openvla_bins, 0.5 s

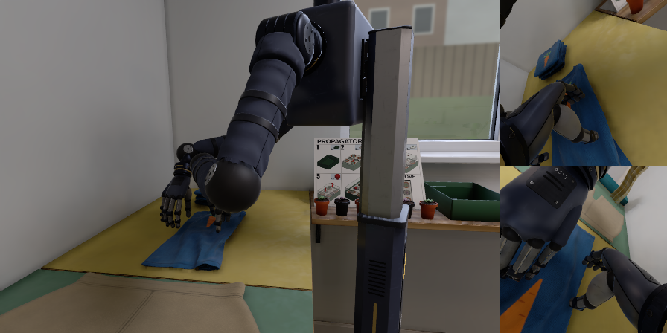R -216 166 975, 3 98 18, -21 18 -96, 76, tips 15 1 124, 21 92 126, 4 92 125, -12 93 122, -28 94 107. L -86 174 947, 3 98 17, -17 17 -97, 76, tips 15 -1 124, 21 -92 125, 4 -92 125, -13 -92 122, -27 -92 108. Base. Camera 1183, -2 -98 -17

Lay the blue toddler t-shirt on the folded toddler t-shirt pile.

129 144 127 127 122 128 202 128 128 128 128 128 128 128 128 128 128 128 128 128 128 128 128 138 130 128 130 128 201 128 128 128 128 128 128 128 128 128 128 128 128 128 128 128 128 128 128
